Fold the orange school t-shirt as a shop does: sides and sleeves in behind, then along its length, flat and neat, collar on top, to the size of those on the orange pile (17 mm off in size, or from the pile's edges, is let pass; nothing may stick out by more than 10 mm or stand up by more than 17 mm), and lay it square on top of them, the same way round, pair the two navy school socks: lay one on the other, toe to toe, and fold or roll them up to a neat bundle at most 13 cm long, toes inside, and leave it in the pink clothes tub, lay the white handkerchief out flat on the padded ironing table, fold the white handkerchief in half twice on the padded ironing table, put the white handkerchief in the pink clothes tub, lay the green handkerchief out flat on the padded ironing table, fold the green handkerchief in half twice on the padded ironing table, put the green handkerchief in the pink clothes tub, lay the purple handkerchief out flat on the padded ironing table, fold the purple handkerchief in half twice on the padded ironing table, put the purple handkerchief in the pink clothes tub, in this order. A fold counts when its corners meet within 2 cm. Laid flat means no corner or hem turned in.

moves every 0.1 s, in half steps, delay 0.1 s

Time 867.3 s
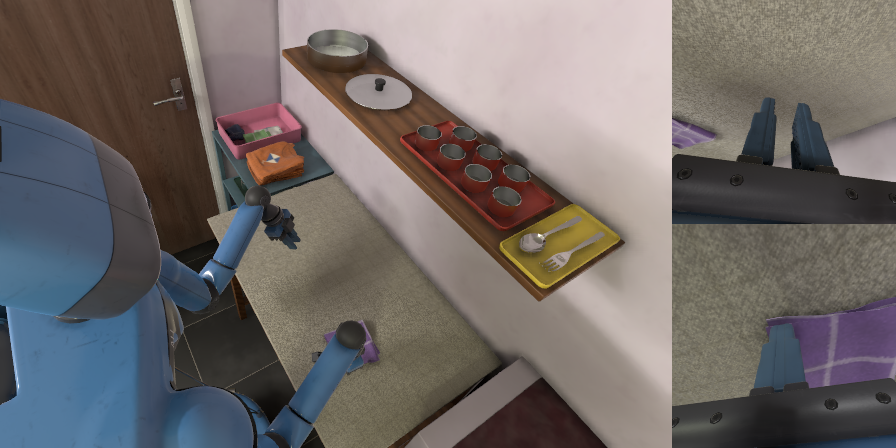C548 R524781362503600506455496589000e478740294 L480753453547588499533484593020e419738391

R498468501
R499468504
R508462508501500496500
R517458515502500492500
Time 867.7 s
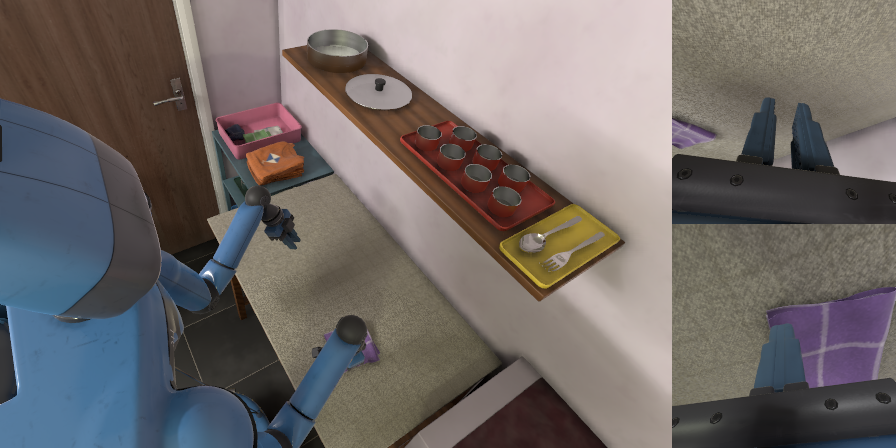C548 R524774363504600506455496589000e479739296 L480753453547588499533484593020e419738391

R520456519502500490500
R518458517501500490500
R510474511501500494500
hold
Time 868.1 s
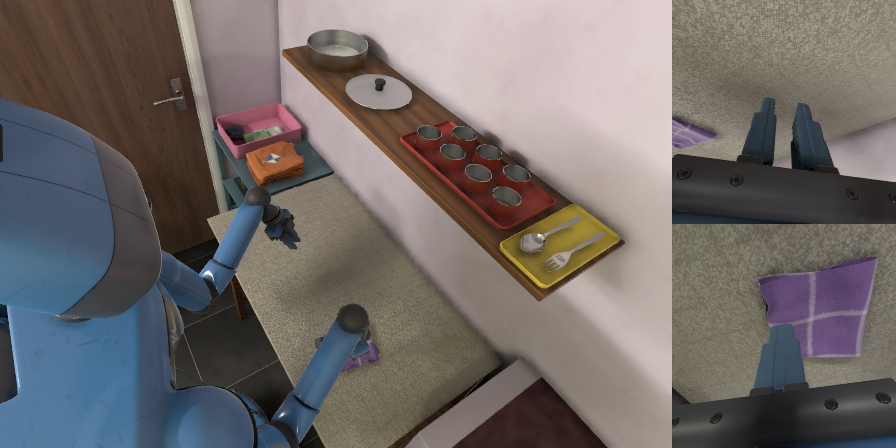C548 R528765366511599508455498589000e481738300 L480753453547588499533484593020e419738391

hold
R520510503502500492500
R537520509503500486500
R543524511505500487500
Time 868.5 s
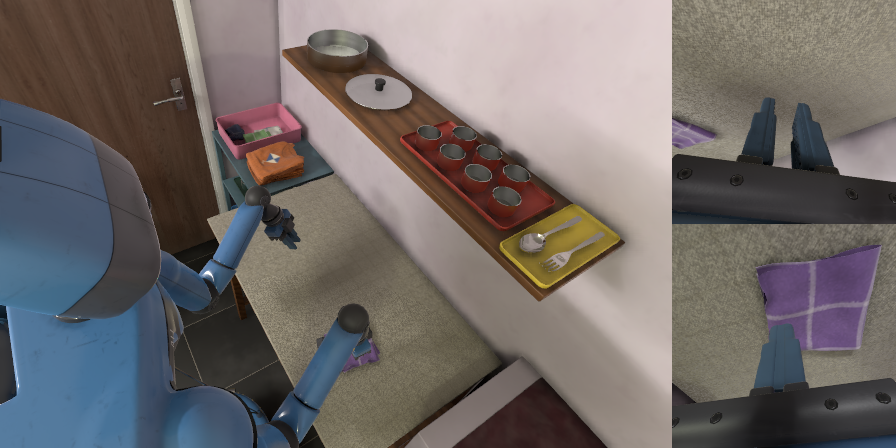C548 R531766367515598509455499589000e481738300 L480753453547588499533484593020e419738391

R545522511506500485500
R543522511506500485500
R539524510505500487500
R527534507504500493500
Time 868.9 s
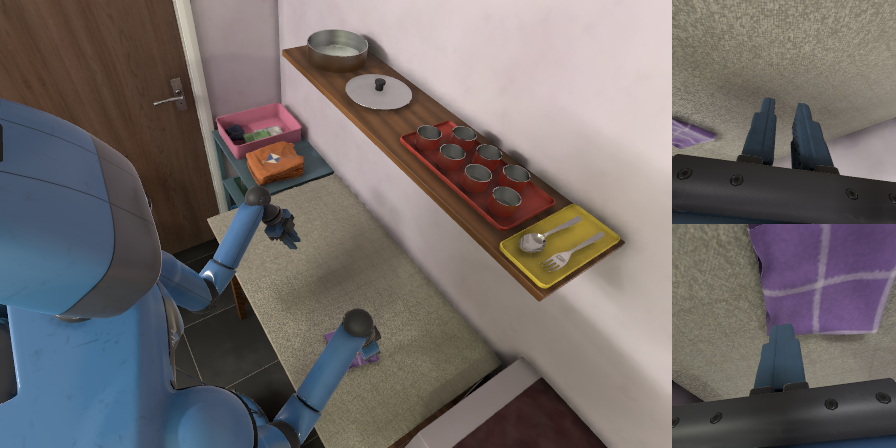C548 R541772370525596513455500589000e482738300 L480753453547588499533484593020e419738391

R517542504
R508534502500500498500
R502518500
R500508500
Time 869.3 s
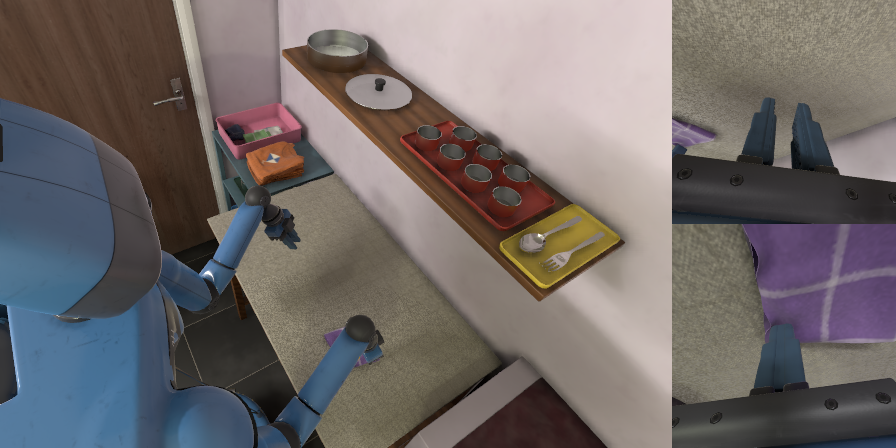C548 R544779371527595514455500589000e482738299 L481753453547588499533484593020e419738391

R502508500
R503506503
R507500506
R507498506
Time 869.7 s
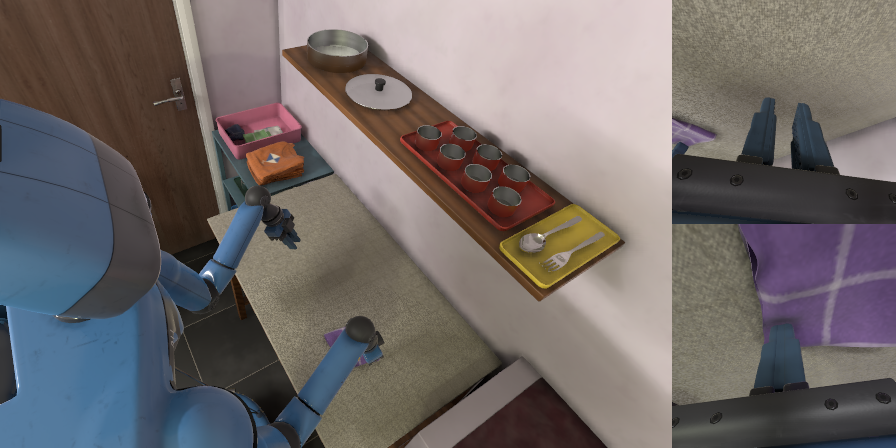C548 R545781371528595514455500589000e482738299 L480753453547588499533484593020e419738391

R507500506
R507500506
R507498506
R507498506
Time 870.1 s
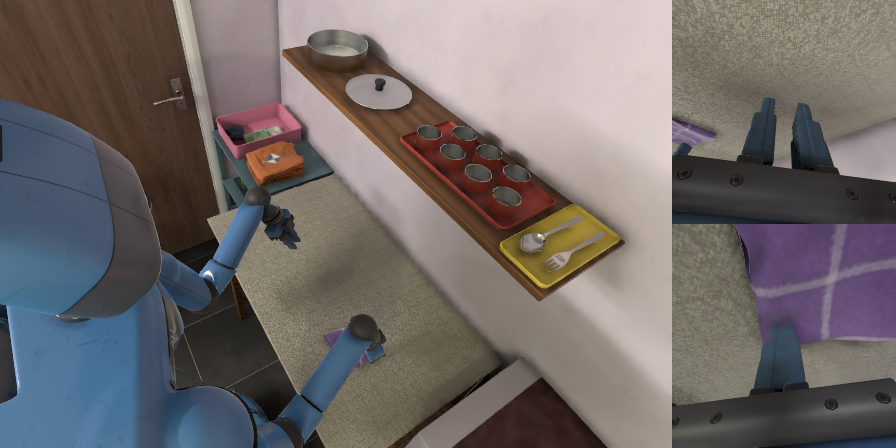C548 R546781373527595514455500589000e483737301 L480753453547588499533484593020e419738391

R507496506
R505482503
R503466497500498500510
R503462478498486501506
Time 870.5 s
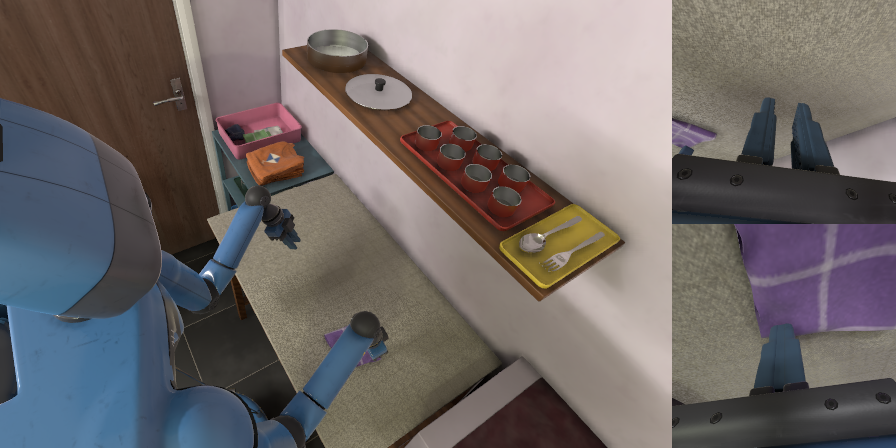C548 R548778374527595514455500589000e485736302 L480753453547588499533484593020e419738391

R504468462496472501507
R504472453496466501500
R504474452495464503508
R504474452493464502500
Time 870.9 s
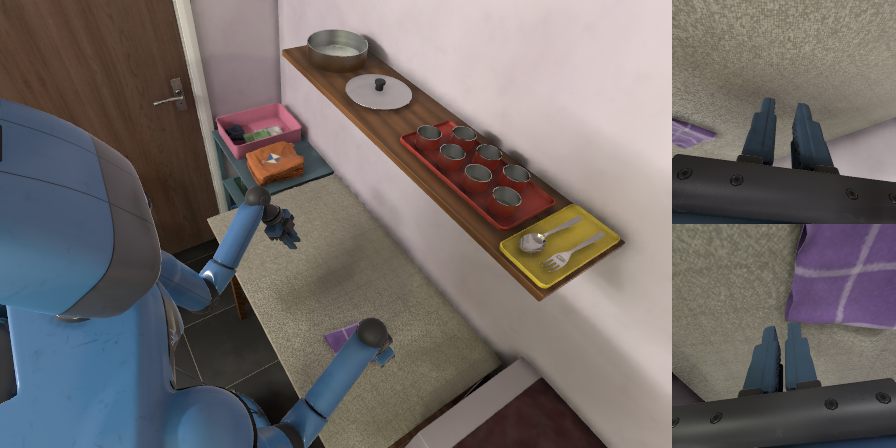C548 R549771365523596517437502578007e484737299 L480753453547588499533484593020e419738391

R504474452493464502508
R504472453496466501500
R505474456496468501500
R503484474496480501500
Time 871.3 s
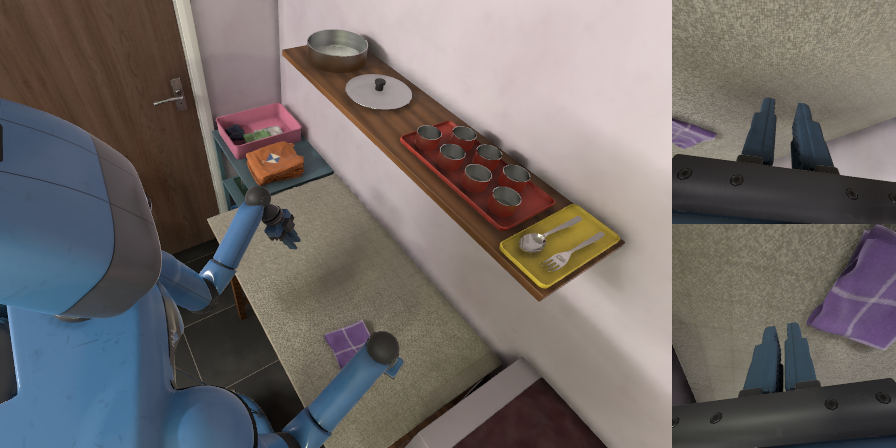C548 R550764353517597519416504555010e485738294 L480753453547588499533484593020e419738391

R500494492
R500500500
hold
hold
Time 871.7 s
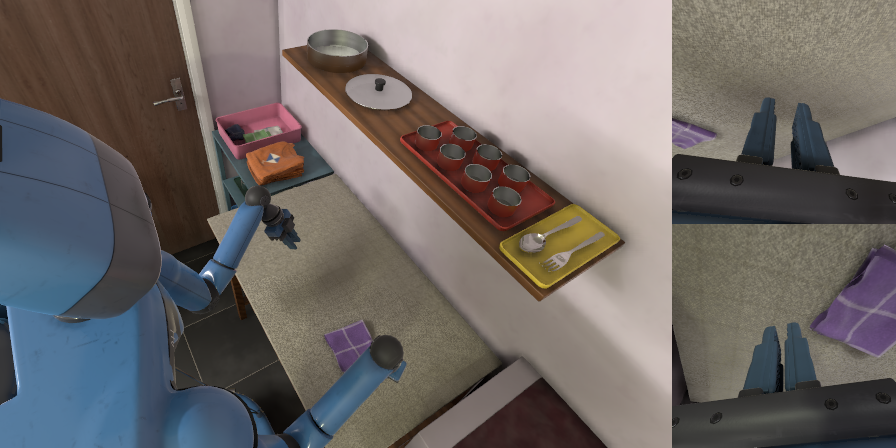C548 R550763352516597518415504553010e485738293 L480753453547588499533484593020e419738391

hold
R501490490502502499505 L519506472497490505503
R501478482503502497500 L539514444493480513506
R500476477505502495500 L545514435492476515500
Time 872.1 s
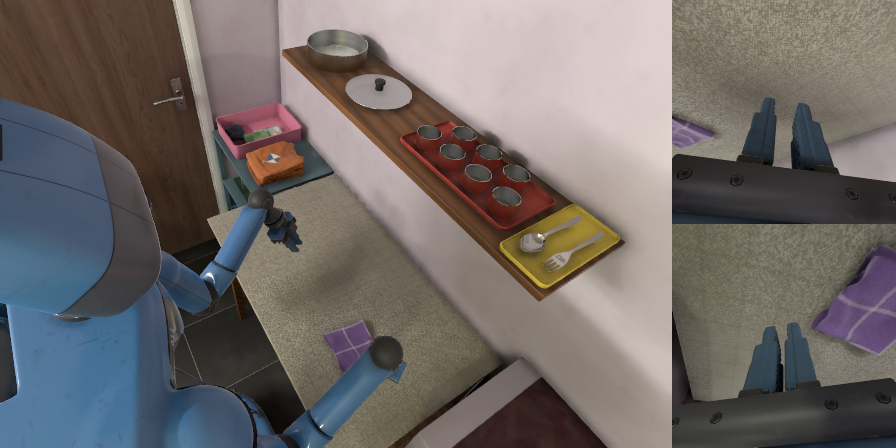C548 R550762351517597519416504553010e485739293 L483754449544590499528487595020e420738390

R502476478505502495503 L545514435492478515509
R502476478505502497500 L545514435490478514500
R499476479503504497500 L545516437490478514503
R499476479503504495500 L545516437490478514500
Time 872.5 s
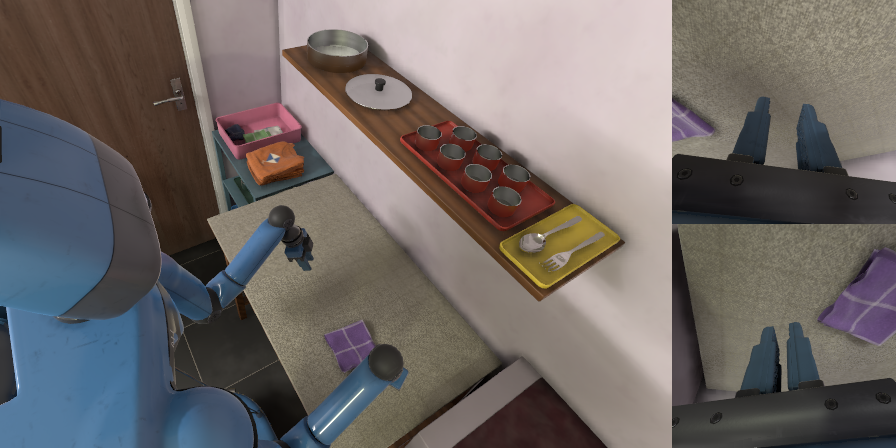C548 R550756346520595522417505555013e483739290 L494758434533594500512496599032e423739384

R501476480505502495500 L545514435490478514503
R502476478505502497500 L543514435492478515500
R501478480503502497504 L543514437492478515500
R500480484503502497500 L542514439493478513500
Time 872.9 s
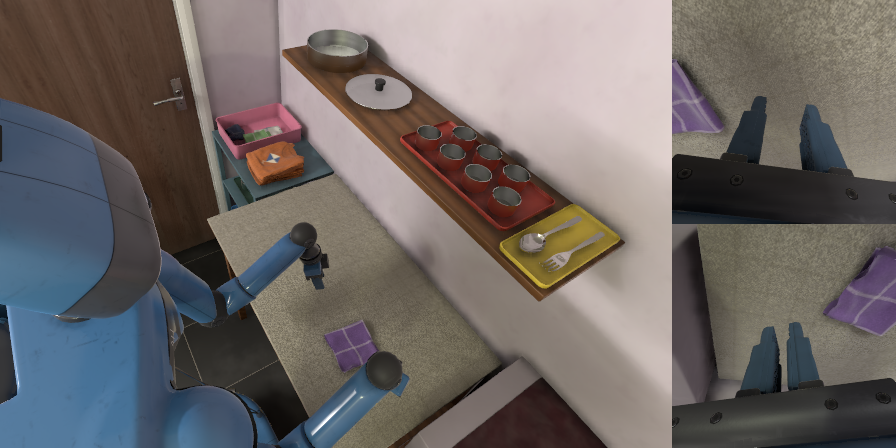C548 R550751341524594525418506557013e482740288 L504761420522597499494502600035e429738382

R497482487503502497505 L541516442495478513505
R497482489503504497500 L539518444495480511500
R497484489503504497500 L539516444495480511500
R497484487503502497500 L539516442497480512500
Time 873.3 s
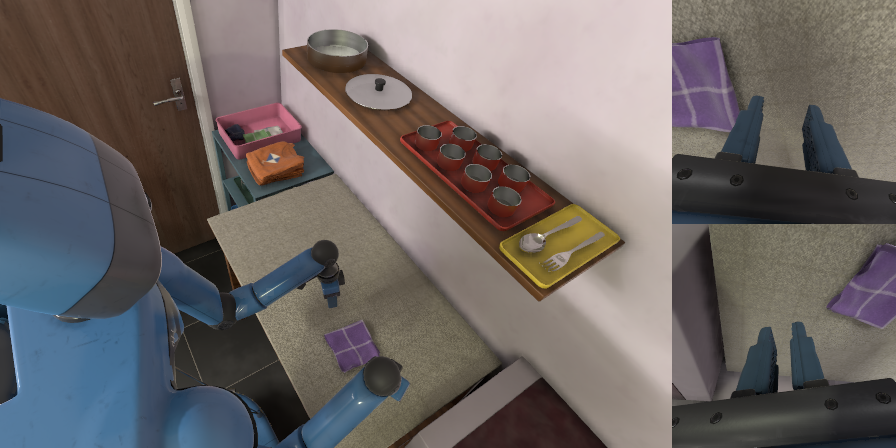C548 R550747339527592527419507559018e481740287 L513765407513599498477505597040e436736379

R499484487503502497500 L539516442497480512504
R499482489503502497500 L541516442495480511500
R496484491503502497503 L538518448495480511500
R498490493 L522522469498488508500
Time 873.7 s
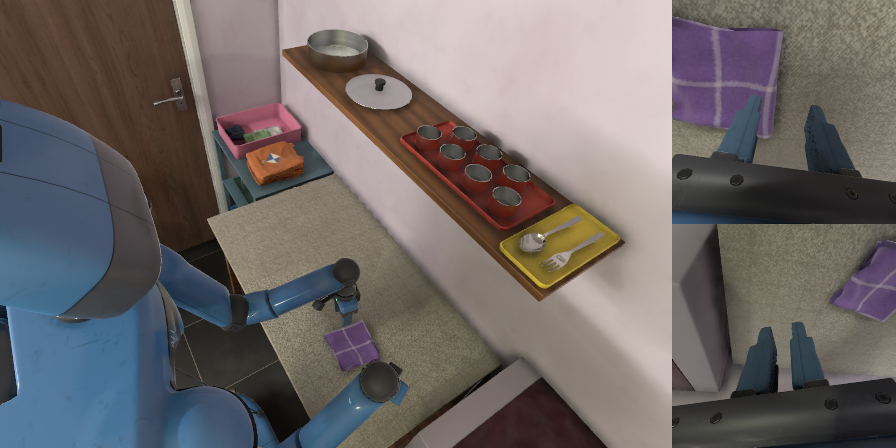C548 R549743336530591529421507560018e480741285 L523770393502600496460505591044e447732376

L504526491
L498530500
L498528501
L500518500
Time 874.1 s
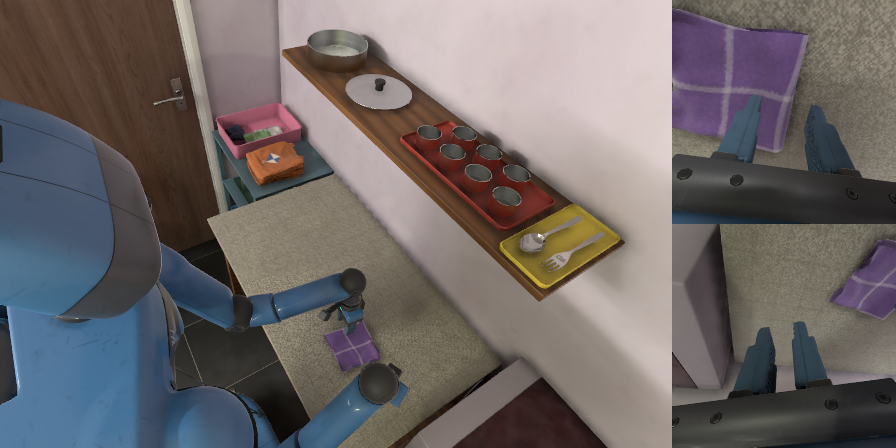C548 R549743335531591529421507561021e480741285 L524775391501600496458504591044e447732376

hold
hold
hold
hold
hold
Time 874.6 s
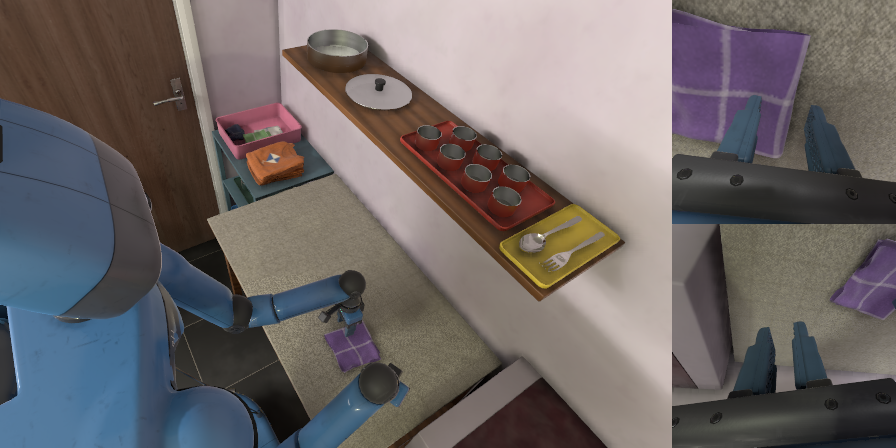C548 R549743335531591529421507561021e480741285 L524777391501600496459504591044e446732376

hold
L500506500
L500514500
L500516500
L498516500
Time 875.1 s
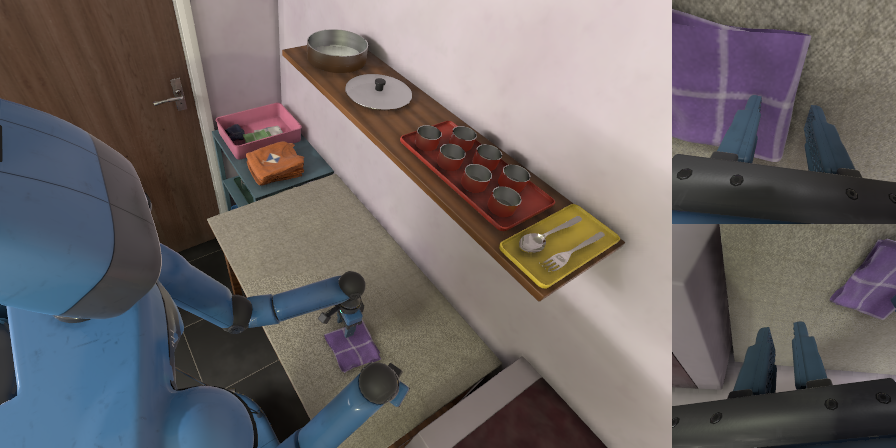C548 R549743335531591529421507561021e480741285 L524779391501600496459504591044e446732376

L500516500
L500516500500500500496
L500510498
L501502496500500500491
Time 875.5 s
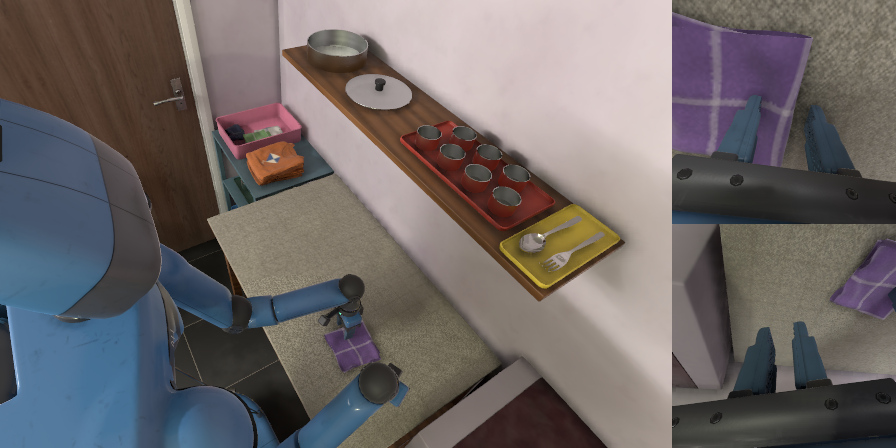C548 R549743335531591529421507561021e480741285 L524783391501600496459504591044e446732376

L501500496
L503500495500500500488
hold
L501500496500500500495
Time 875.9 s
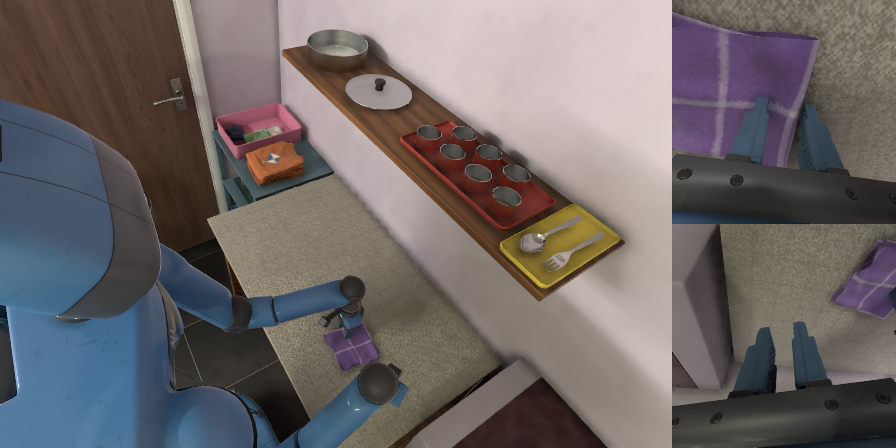C548 R549743335531591529421507561021e480741285 L524783390501600496459504591031e446732375

L501500494
L501500494500500500496
L501500494
L501502496500500500495
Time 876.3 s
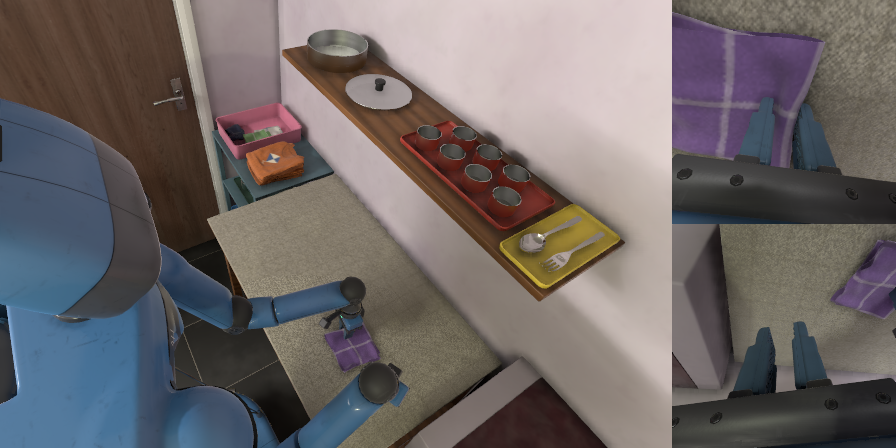C548 R549743335531591529421507561021e480741285 L525783389501600496458504591022e446732375

L503502497
L503502495500500500495
L501502494
L501502494500500500495
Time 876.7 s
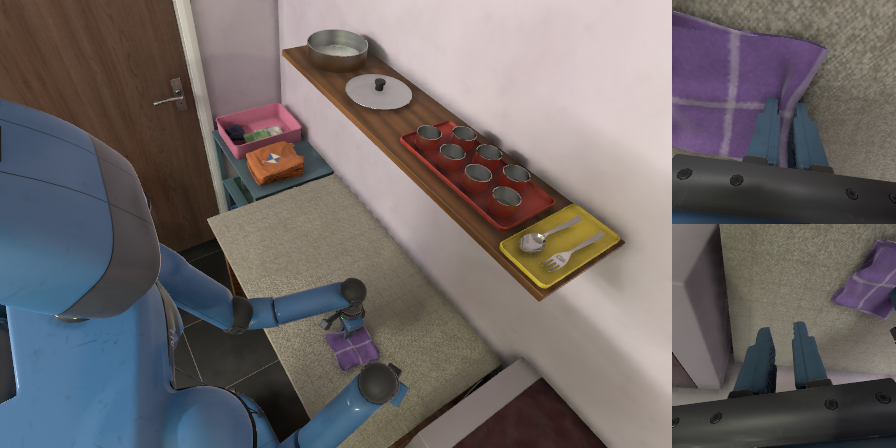C548 R549743335531591529421507561021e480741285 L525783389501600496458504591014e447732375

L501502494
L501502494500500500495
L501502494
L501502494498500500494
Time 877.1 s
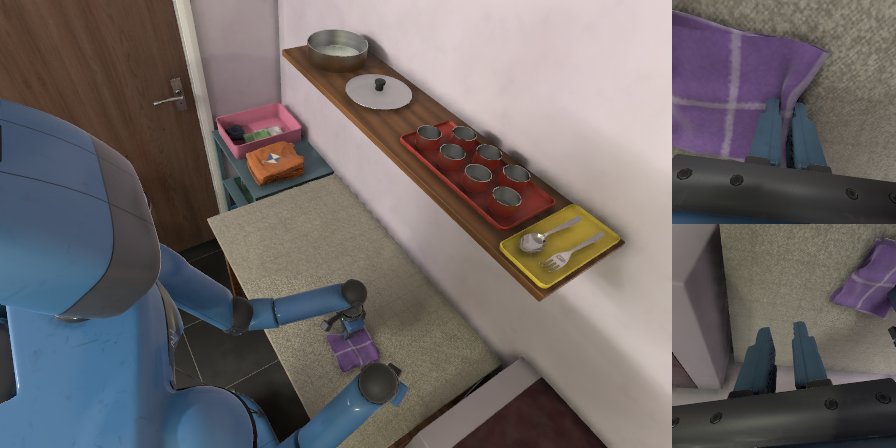C548 R549743335531591529421507561021e480741285 L526782388501600496458504591012e447732374

L501502494
L501502496500500500500
hold
hold
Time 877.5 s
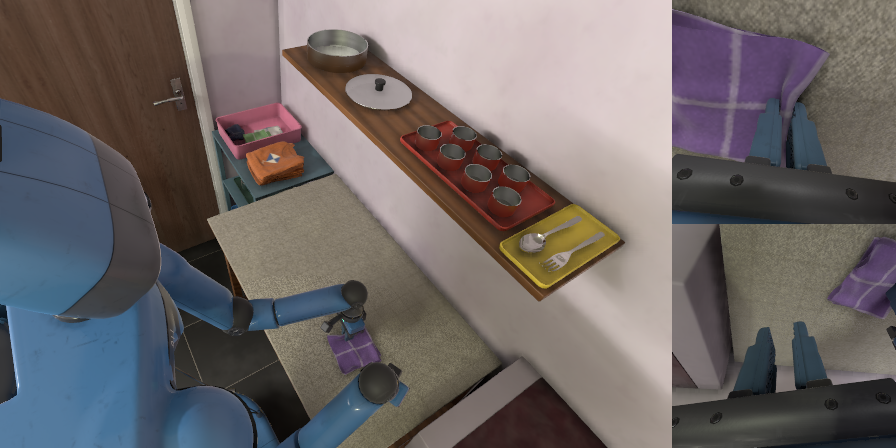C548 R549743335531591529421507561021e480741285 L526782387502600496458504591012e447732374

hold
L501490496502500499500
L501480494504500499500
L501474494506500500500
L503472495507500498500
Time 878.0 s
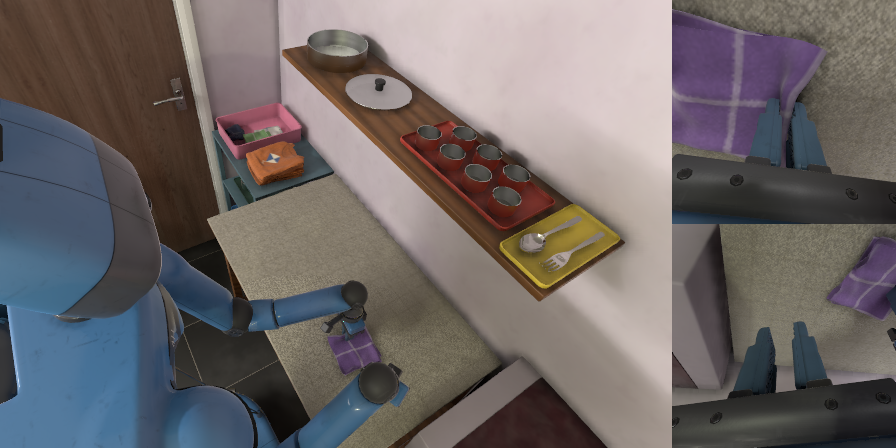C548 R549743335531591529421507561021e480741285 L526780386502600498458503591011e447732373

L503472495505500497500
L501474494505500497500
hold
L500496500
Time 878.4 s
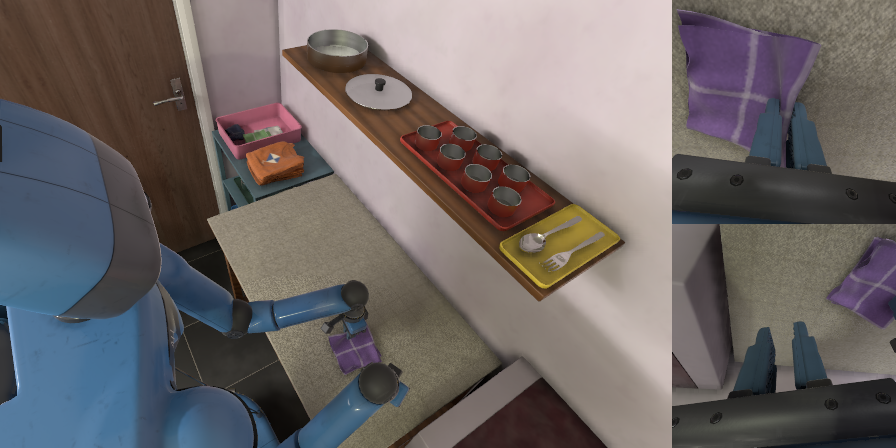C548 R549743335531591529421507561021e480741285 L527774385504600502459500591011e447732372

hold
hold
L503486495502500499500
L506470491503500497500
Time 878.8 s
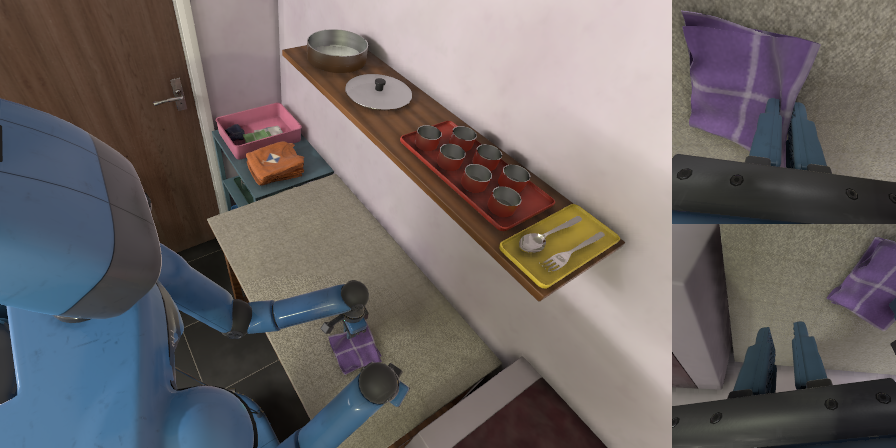C548 R549743335531591529421507561021e480741285 L527774385504600503458500591011e447732372

L507464489503500495500
L505466489503500495500
L507468489503500495500
L506466491503500495500
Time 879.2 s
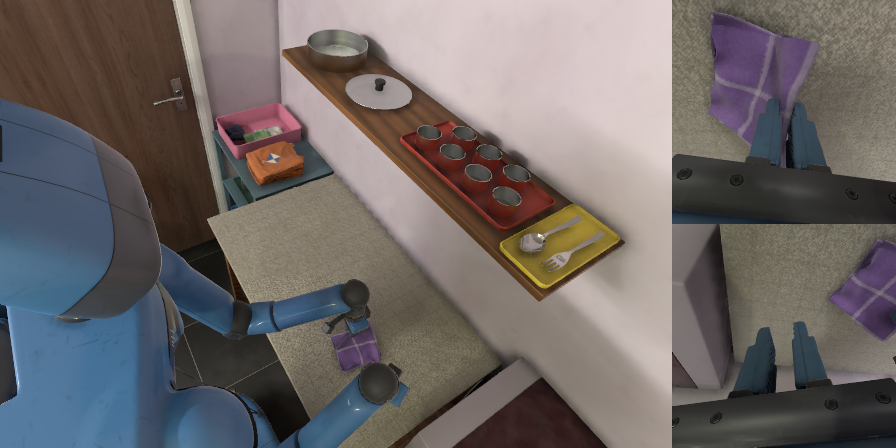C548 R549743335531591529421507561021e480741285 L528767383508600505458499591011e448732371

L506466491503500495500
L508466492506500491500
L508466492507500489500
L508468492506500491500
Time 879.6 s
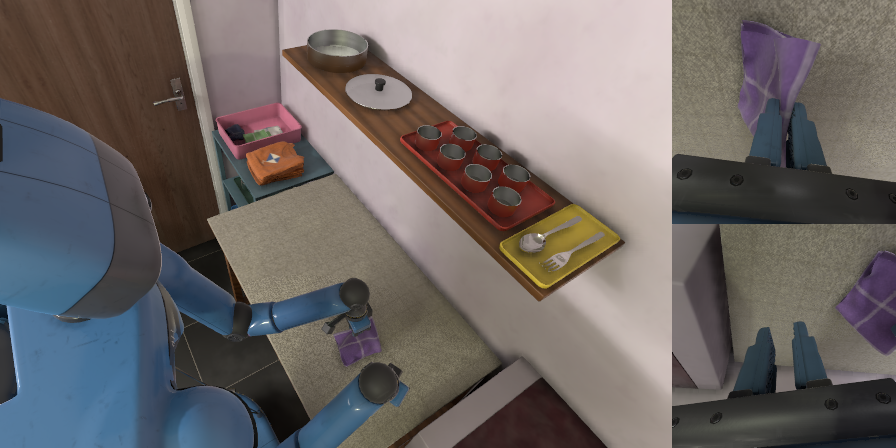C548 R549743335531591529421507561021e480741285 L530759381513599509458498591011e448732370

L508468492506500491500
L507466496507500489500
L504468509505494489500
L502470525503490488500
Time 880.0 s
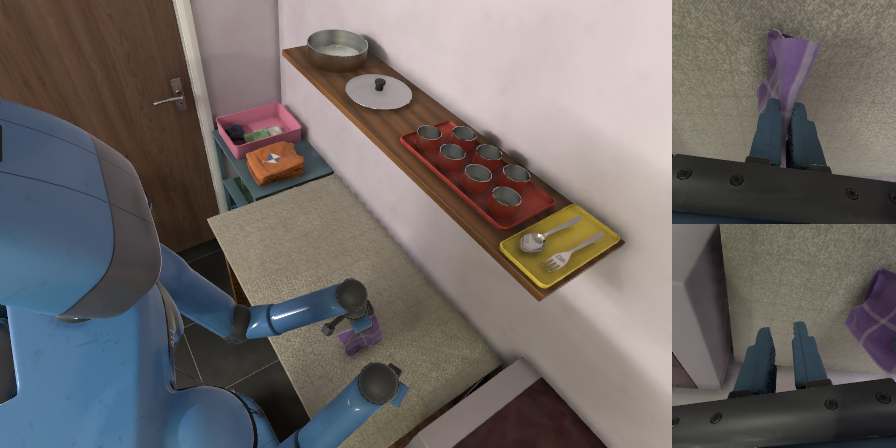C548 R549743335531591529421507561021e480741285 L532752379521597514458496591011e449732368

L500470531502488490500
L498470531502486490500
L498470531503486488500
L499472529502488490500
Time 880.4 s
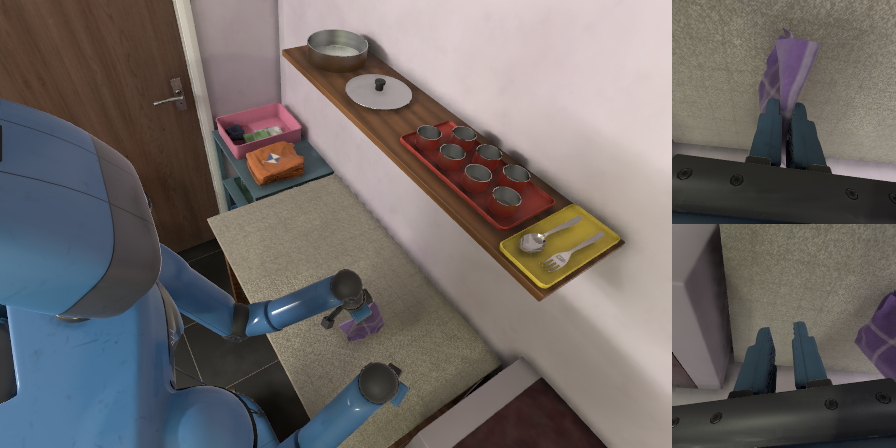C548 R549743335531591529421507561021e480741285 L532745385527595518450498586011e448732369

L500482516501494494500
hold
hold
hold
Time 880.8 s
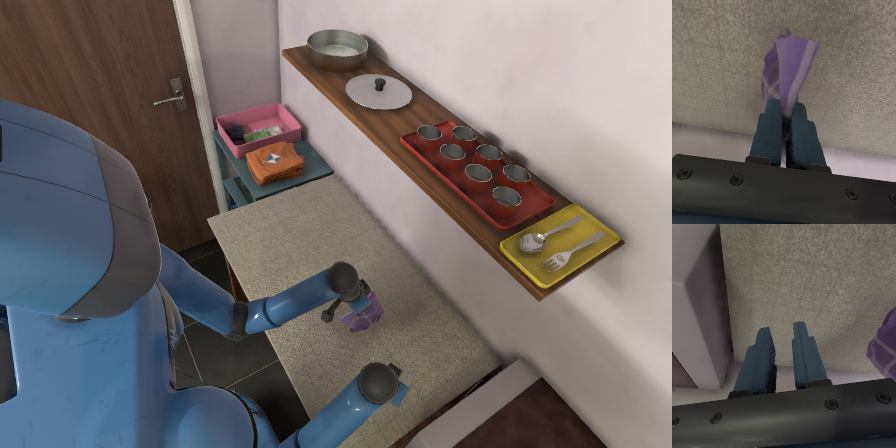C548 R549743335531591529421507561021e480741285 L532741389531593520445500584011e448732370

L498500500
hold
hold
hold
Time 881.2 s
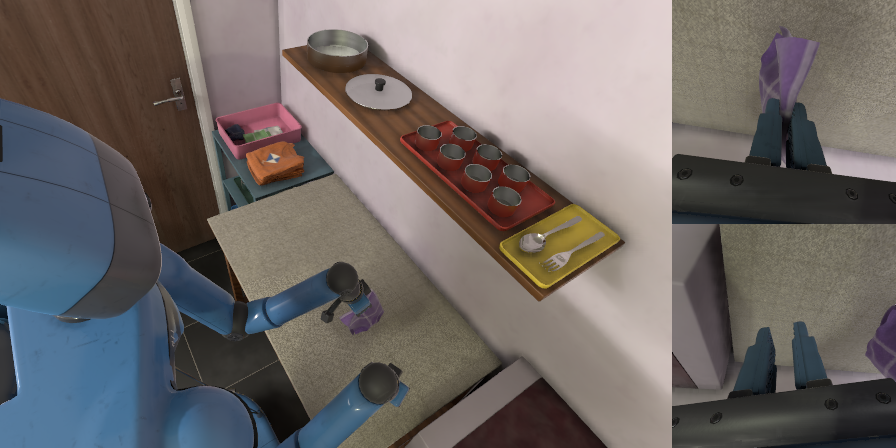C548 R549743335531591529421507561021e480741285 L532741389531593521445500584011e448732370

hold
hold
L496492532495486495500
L490482564492472490500
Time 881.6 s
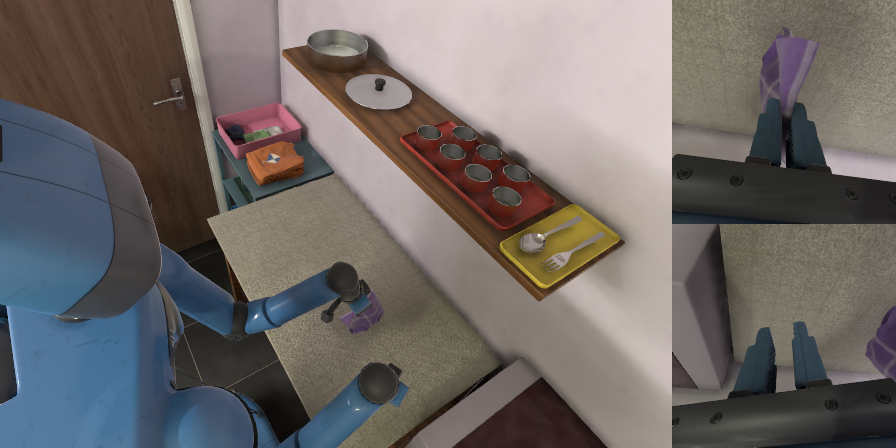C548 R549743335531591529421507561021e480741285 L532741389531593520445500584011e448732370

L488480573491470487500
L488480573491470487500
L486480571490470489500
L486478571490468489500
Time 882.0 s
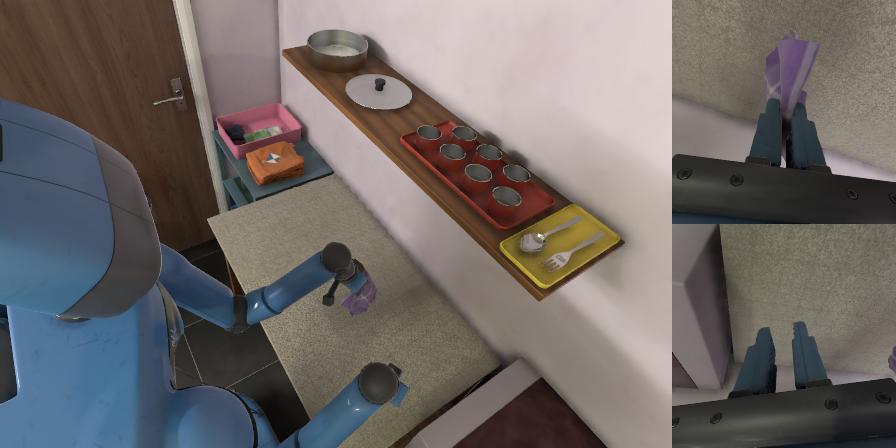C548 R549743335531591529421507561021e480741285 L529737404534592521429511569011e447732376

L488478571490468489500
L490480572493470488500
L488480571493470488500
L486480573490470489500
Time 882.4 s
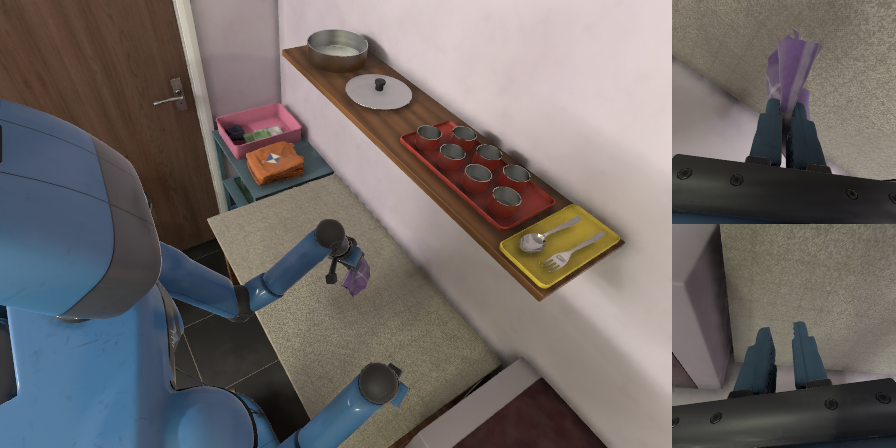C548 R549743335531591529421507561021e480741285 L527733420537590523416522549011e447730383

L488480573490470489500
L488480571492470490500
L487484569490470489500
L487488567488470489500
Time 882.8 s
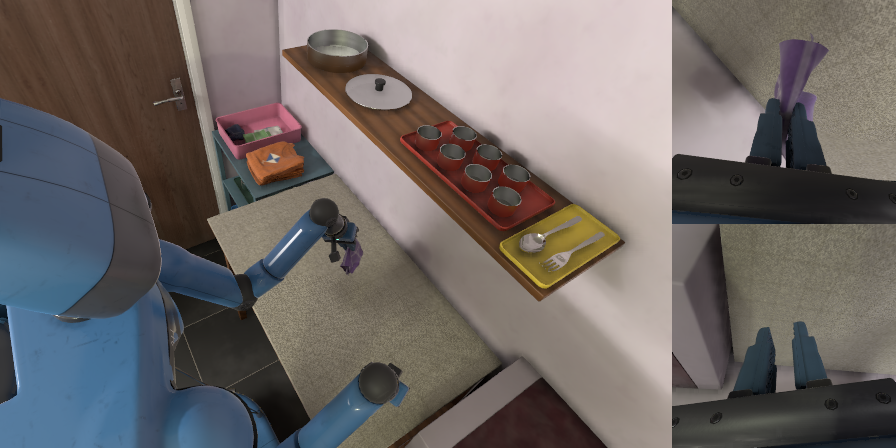C548 R549743335531591529421507561021e480741285 L524729436539589525409532526011e448728391

L488490565488470489500
L488488563488470489500
L486490564488472491500
L488490565488472491500
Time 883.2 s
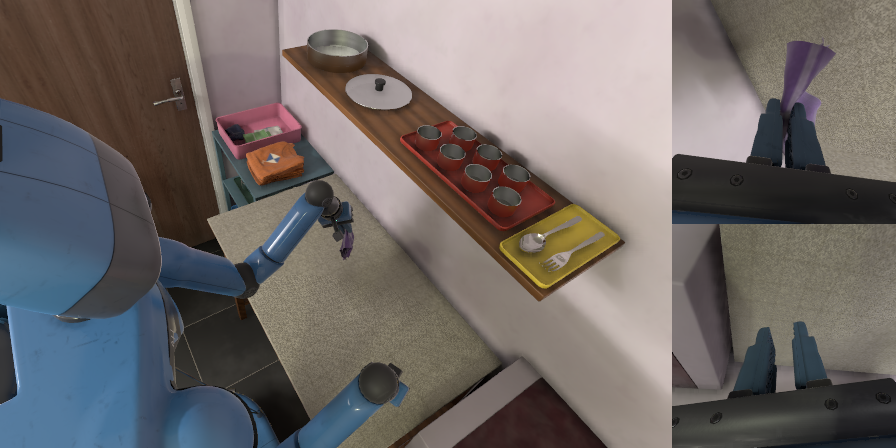C548 R549743335531591529421507561021e480741285 L521726451540588526409541501010e448725398

L488490565488470489500
L488488565488470489500
L486490564488472491500
L486490564488472489500
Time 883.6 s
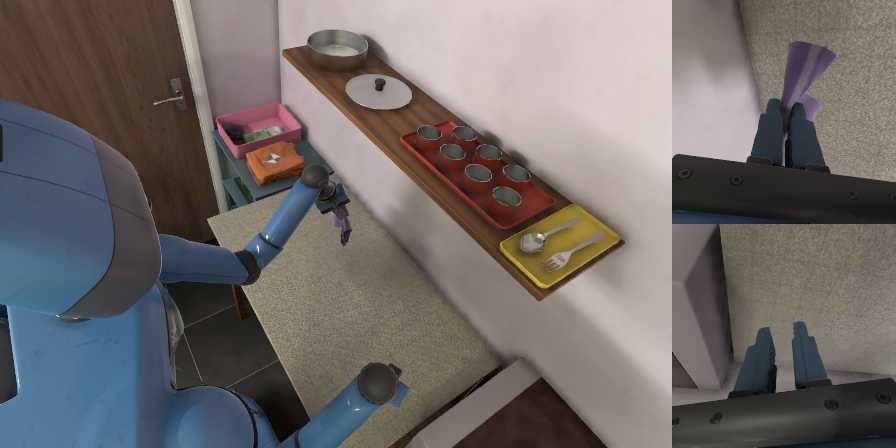C548 R549743335531591529421507561021e480741285 L518724466541587527415547477010e448721406

L488490563488470489500
L487490559488472491500
L493492537493484494500
hold
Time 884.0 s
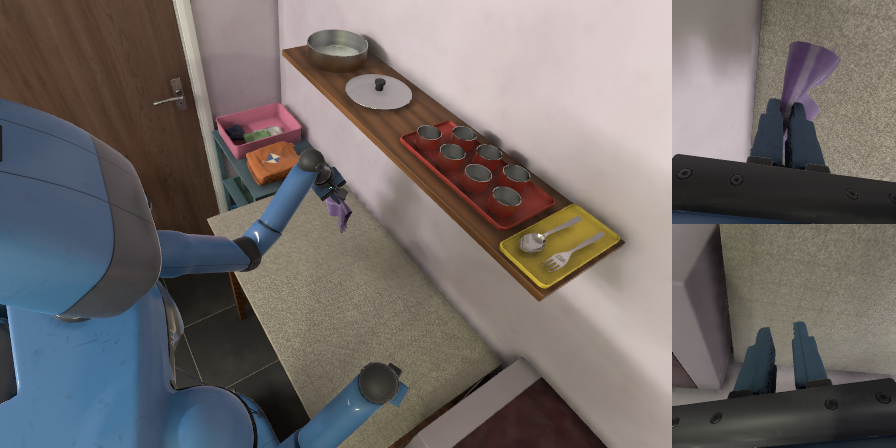C548 R549743335531591529421507561021e480741285 L515722480542587527426550454010e448716414

hold
hold
hold
hold
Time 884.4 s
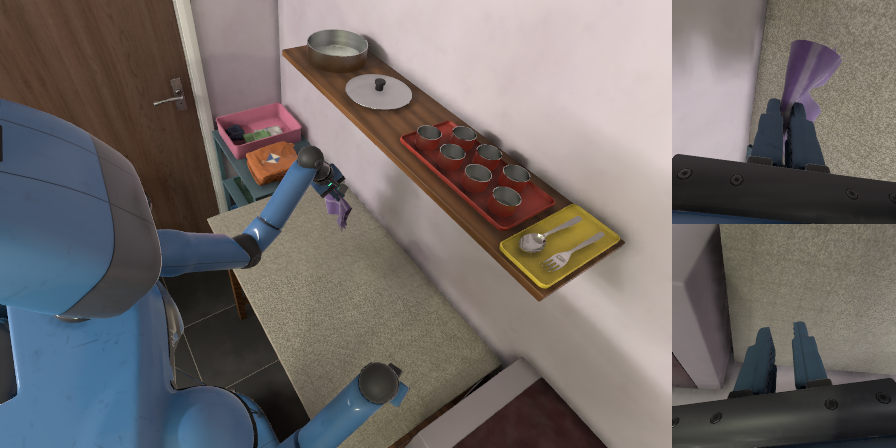C548 R549743335531591529421507561021e480741285 L515722482542586527428550452010e447716415

hold
hold
hold
hold
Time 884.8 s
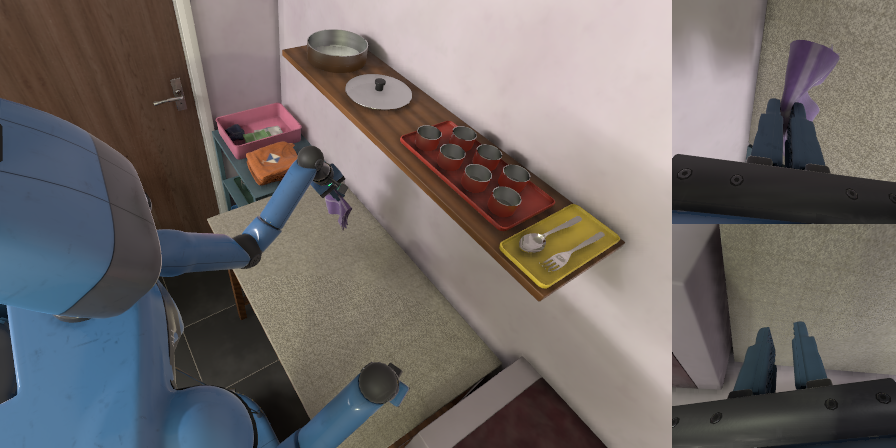C548 R549743335531591529421507561021e480741285 L515722482542587527428550452010e447716415

hold
hold
hold
hold
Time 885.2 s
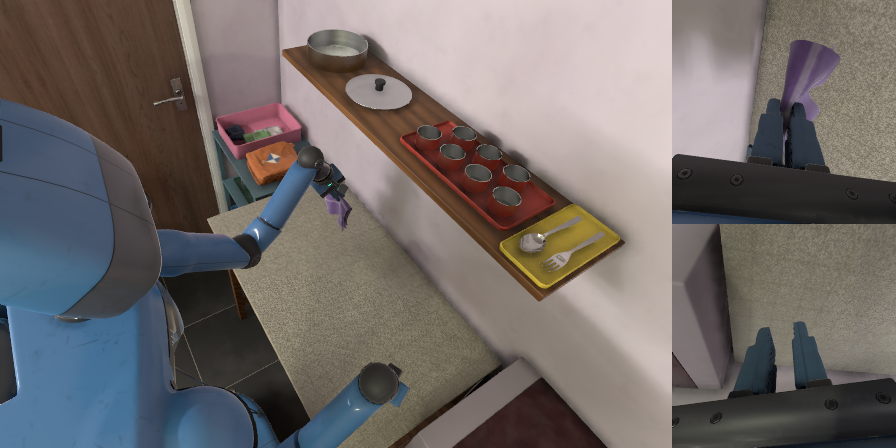C548 R549743335531591529421507561021e480741285 L515722482542587527428550452010e447716415

hold
hold
hold
hold
hold
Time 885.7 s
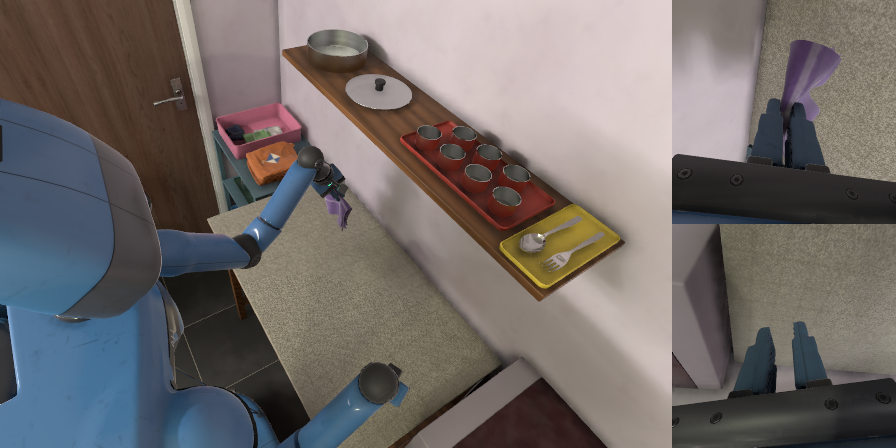C548 R549743335531591529421507561021e480741285 L515722482542587527428550452010e447716415

B500504500
B500509500
B500514500
R497498503500500500500 B500518500
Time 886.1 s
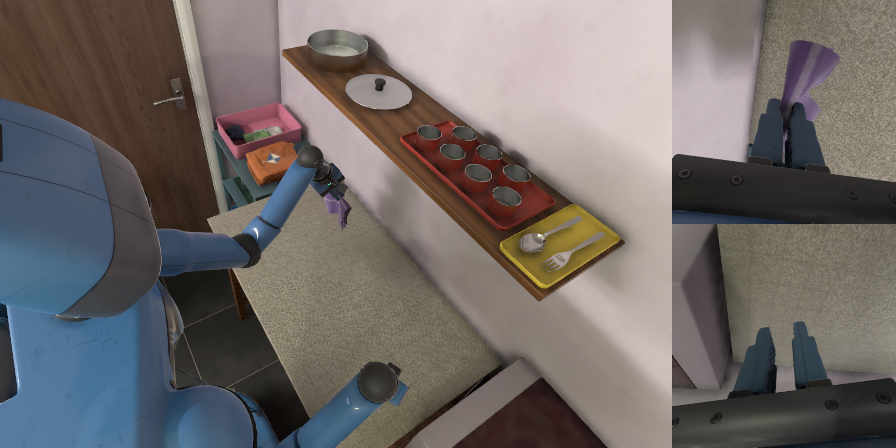C548 R548743336530591529421507561021e479741287 L515722482542587528428550453010e447716417

B500524500
B500529501
B500533501
B500537500
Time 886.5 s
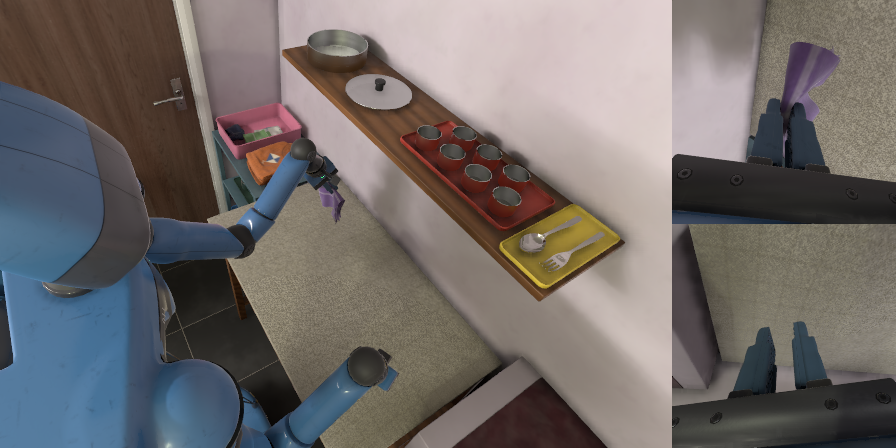C548 R543743345530591529421507560021e473741296 L509722491542587528428550452010e441716425

B500541500
B500545500
L498500501 B500549500
B500552501
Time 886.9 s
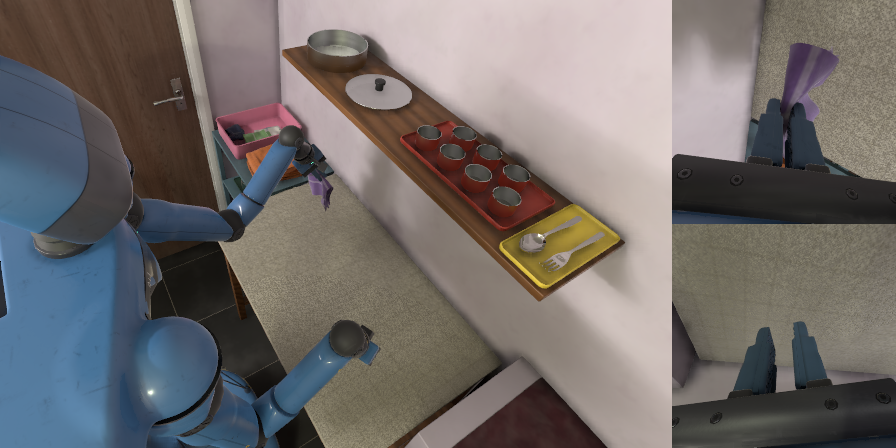C548 R533743361530591529421507560021e463741311 L498722507542587528428550452010e431716440

B500554501
B500557500
B500559500
B500561501
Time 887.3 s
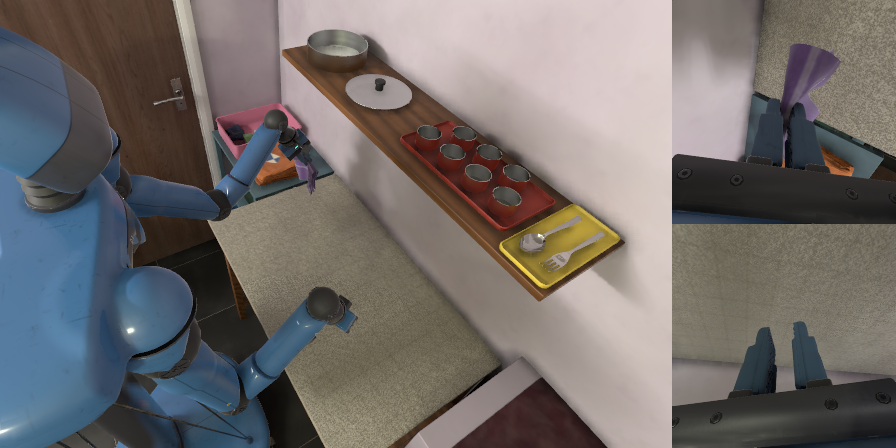C548 R519743381530591529421507560021e450741331 L484722527542587528428550452010e417716460

B501562501
B501563500
R500500502 B500563500
B500563501
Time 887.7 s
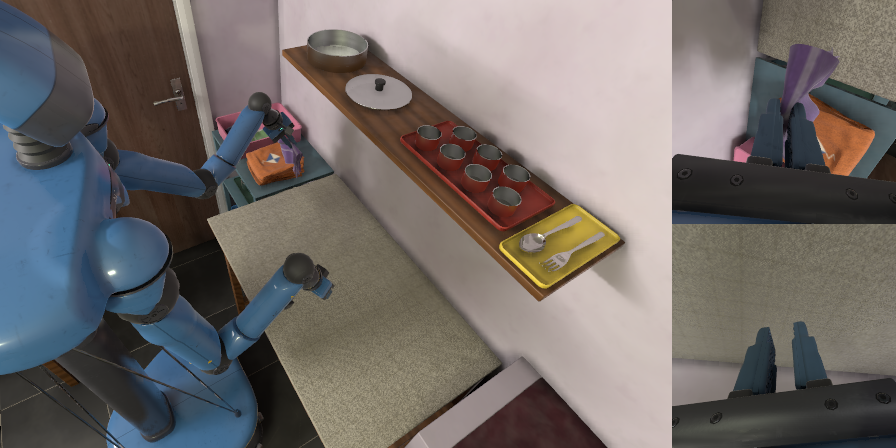C548 R504743405530591529420507560021e434741354 L469722551542586528428550452010e402716484

B500563501
B500562501
B500561500
B500559500
